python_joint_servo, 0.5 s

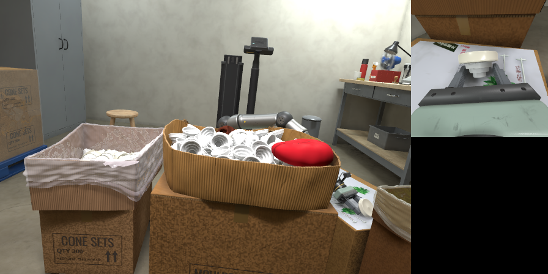R joints -60 70 -6 67 -141 25 -23, 558 660 346, 72 56 -41, 61 -79 -1, 61. Torso joints 25. Base. Camera 1740 7 935, -96 -8 -26, -10 99 7
arm.servo_j([-1.040, 1.214, -0.105, 1.174, -2.457, 0.432, -0.394])
arm.gripper.move(0.061)
torso.move(0.025)
base.move(0.000, 0.000, 0.000)

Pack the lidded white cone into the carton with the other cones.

arm.servo_j([-1.031, 1.227, -0.073, 1.210, -2.596, 0.645, -0.289])
